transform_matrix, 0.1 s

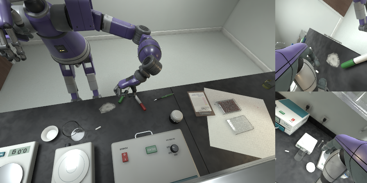R 354 26 384, 0 0 -100, 100 0 0, 96, tips 15 -12 123, 21 106 124, 4 106 125, -13 107 122. L 438 333 97, 38 -17 -91, 24 97 -8, 20, tips 17 -22 106, 17 -72 108, 7 -43 75, -10 -40 66. Camera 780 295 654, -54 17 -82, 22 97 5
right matrix: 0.001 1.000 0.002 0.354 1.000 -0.001 -0.001 0.026 -0.001 0.002 -1.000 0.384; gripper: 0.096; thumb: 0.015 -0.012 0.123; index: 0.021 0.106 0.124; middle: 0.004 0.106 0.125; ring: -0.013 0.107 0.122
left matrix: -0.893 0.240 0.382 0.438 0.186 0.967 -0.174 0.333 -0.411 -0.084 -0.908 0.097; gripper: 0.020; thumb: 0.017 -0.022 0.106; index: 0.017 -0.072 0.108; middle: 0.007 -0.043 0.075; ring: -0.010 -0.040 0.066

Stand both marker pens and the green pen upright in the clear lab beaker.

right matrix: 0.001 1.000 0.001 0.355 1.000 -0.001 -0.001 0.026 -0.001 0.001 -1.000 0.384
left matrix: -0.880 0.413 0.234 0.422 0.383 0.909 -0.164 0.321 -0.280 -0.055 -0.958 0.075; gripper: 0.021; index: 0.016 -0.072 0.108; ring: -0.010 -0.040 0.067
